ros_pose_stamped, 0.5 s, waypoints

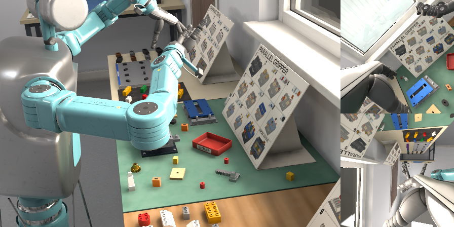R 573 23 405, 68 39 62, -14 90 -41, 96, tips 15 -12 123, 21 106 124, 4 106 125. L 511 246 292, 0 0 -100, -100 0 0, 96, tips 15 12 123, 21 -106 124, 4 -106 125. Base. Camera 296 -1359 773, 11 90 -42, 99 -15 -6
right_pose: {position: {x: 0.5727, y: 0.0232, z: 0.4046}, orientation: {x: -0.224, y: 0.372, z: -0.013, w: 0.900}}
right_gripper: {position: 0.0960}
right_thumb: {thumb_x: 0.0151, thumb_y: -0.0121, thumb_z: 0.1231}
right_index: {index_x: 0.0212, index_y: 0.1057, index_z: 0.1242}
right_middle: {middle_x: 0.0041, middle_y: 0.1064, middle_z: 0.1253}
left_pose: {position: {x: 0.5114, y: 0.2458, z: 0.2923}, orientation: {x: 0.707, y: -0.707, z: 0.001, w: 0.000}}
left_gripper: {position: 0.0960}
left_thumb: {thumb_x: 0.0152, thumb_y: 0.0120, thumb_z: 0.1231}
left_index: {index_x: 0.0212, index_y: -0.1057, index_z: 0.1242}
left_middle: {middle_x: 0.0041, middle_y: -0.1062, middle_z: 0.1253}
base: {forward: 0.0000, left: 0.0000, turn_left: 0.000}

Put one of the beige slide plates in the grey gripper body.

right_pose: {position: {x: 0.6031, y: -0.0895, z: 0.4472}, orientation: {x: 0.188, y: 0.695, z: 0.132, w: 0.681}}
right_thumb: {thumb_x: 0.0150, thumb_y: -0.0120, thumb_z: 0.1231}
right_index: {index_x: 0.0212, index_y: 0.1056, index_z: 0.1243}
right_middle: {middle_x: 0.0040, middle_y: 0.1063, middle_z: 0.1253}
left_pose: {position: {x: 0.5114, y: 0.2457, z: 0.2922}, orientation: {x: 0.707, y: -0.707, z: 0.000, w: 0.000}}
base: {forward: -0.0007, left: -0.0001, turn_left: 0.000}
